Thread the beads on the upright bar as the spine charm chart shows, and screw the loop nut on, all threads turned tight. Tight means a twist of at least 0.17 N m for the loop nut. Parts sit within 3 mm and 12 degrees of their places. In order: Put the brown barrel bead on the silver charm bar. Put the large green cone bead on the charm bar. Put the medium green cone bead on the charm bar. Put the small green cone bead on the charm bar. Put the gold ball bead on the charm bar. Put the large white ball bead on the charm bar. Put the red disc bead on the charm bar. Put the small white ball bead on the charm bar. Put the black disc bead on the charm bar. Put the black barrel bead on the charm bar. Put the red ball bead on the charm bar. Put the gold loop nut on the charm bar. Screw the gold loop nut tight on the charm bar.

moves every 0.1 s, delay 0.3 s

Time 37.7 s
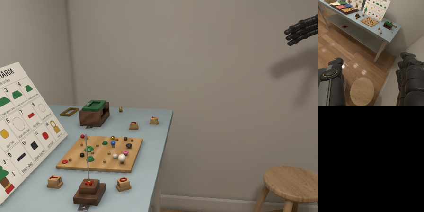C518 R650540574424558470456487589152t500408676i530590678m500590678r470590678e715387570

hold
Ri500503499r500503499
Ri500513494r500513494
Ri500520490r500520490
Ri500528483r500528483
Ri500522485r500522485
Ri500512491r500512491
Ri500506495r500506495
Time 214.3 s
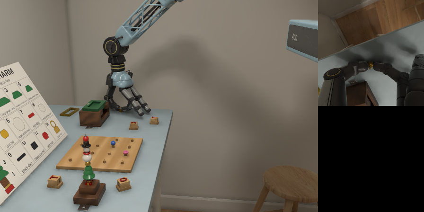C518 R459615581503600499586496450009t500482658i530621660m500515660r470624657e539475541

Ri500499500r500495504
Rt500501499i500497503m500497499r500493506
Rt500501500i500495504
Ri500495504r500496503
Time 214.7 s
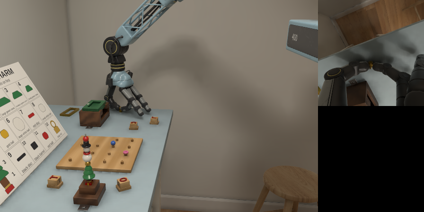C518 R459615581503600499586496450008t500483658i530622660m500513660r470622659e539475541

Ri500497502r500497502
Rt500502499i500497502
R500499500t500503499i500494504m500496498r500495504
R500497500i500492505r500492505
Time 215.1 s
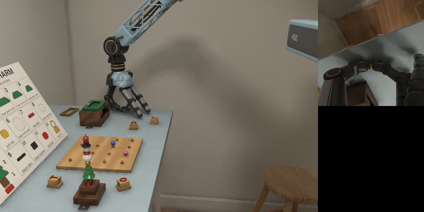C518 R460615581503600499586496450007t500482658i530616664m500513660r470615665e539475541

R500491500i500492505r500492505
R500485500500499500500i500492505m500495498
R501475498501496499500i500493504r500493504
R502468496503491498500i500493504r500493504
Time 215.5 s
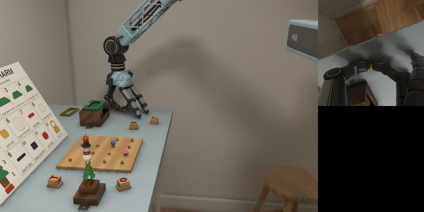C518 R460613581503600499586496450007t500483658i530609669m500513660r470608670e540474541

R504465490507480496500t500504498i500494503r500493504
R506468483511469494500
R507473478515460493500
R507477475517454495500e488444468
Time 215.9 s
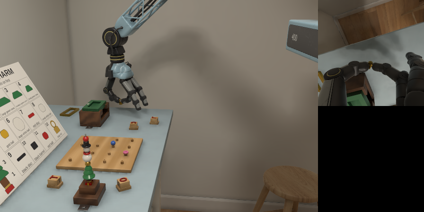C518 R461602580506600504593496463007t500483658i530601673m500513660r470601674e540462539

R507482475516453497500
R506486475514454499500
R503491479511459500500i500499501m500494497r500498500
R501493482508465501500
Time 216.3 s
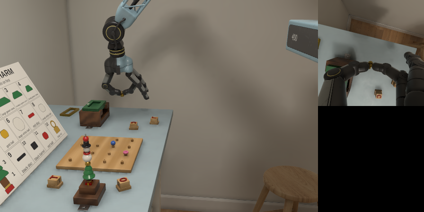C518 R463593572503596526599493514007t500483658i530599674m500513660r470599675e538446531

R499495483506470501500
R499496484505472501500e490482476
R498498485503473501500e500489491
R498499486502475500500e516496513
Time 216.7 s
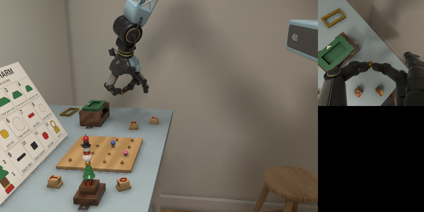C518 R464589564484591537577488563007t500483658i530598675m500513660r470597675e535430520

R498499489503476500500e525500525
R495498488503473501500e525501525
R490499480503463500500e523503523
R487500474503453498500e518504519
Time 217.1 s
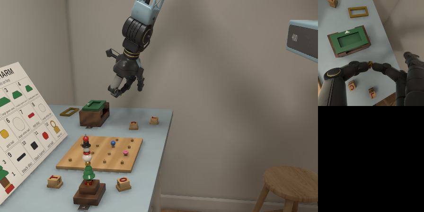C518 R462588558470590533548484586007t500483658i530598675m500513660r470597675e536425516

R484502472504448497500
R481502471504447496500
R479503468505448496500
R477503467507448496500
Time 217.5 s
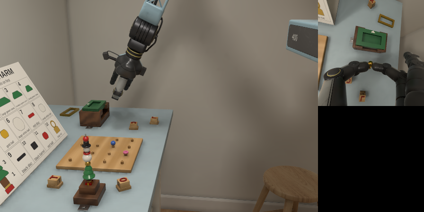C518 R457588547457589514486478597007t500483658i530598675m500513660r470597675e544426525

R477503465509448496500
R476502463510448497500
R477502460510448498500
R479501460510449499500
